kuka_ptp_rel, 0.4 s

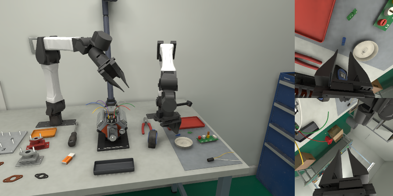R joints 51 1 87 34 103 52, 352 59 278, 69 51 -52, -14 80 59, 22. L joints 11 2 121 57 90 -64, 313 291 41, 1 1 -100, 97 26 1, 34. Camera 1141 9 532, -92 17 -35, 18 98 0

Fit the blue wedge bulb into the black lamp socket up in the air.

R: PTP_REL {A1 0.23, A2 0.25, A3 0.10, A4 -0.43, A5 0.30, A6 0.31}
L: PTP_REL {A1 0.00, A2 0.18, A3 0.39, A4 -0.52, A5 0.00, A6 -0.05}
